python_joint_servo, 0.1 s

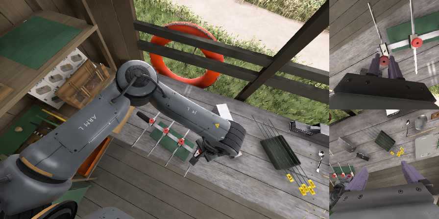R joints 137 12 130 63 68 62 26, 538 -525 488, 1 1 -100, -10 -99 -1, 94. L joints 92 -8 -108 91 -72 2 148, 369 -101 159, 0 0 -100, 64 76 0, 26. Torso joints 586. Base. Camera 217 25 798, 40 18 -90, 40 -91 0
right.servo_j([2.388, 0.211, 2.277, 1.095, 1.188, 1.083, 0.449])
right.gripper.move(0.094)
left.servo_j([1.614, -0.136, -1.883, 1.585, -1.253, 0.037, 2.591])
left.gripper.move(0.026)
torso.move(0.586)
base.move(0.000, 0.000, 0.000)

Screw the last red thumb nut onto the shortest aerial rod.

left.servo_j([1.608, -0.134, -1.886, 1.592, -1.251, 0.029, 2.595])
left.gripper.move(0.000)
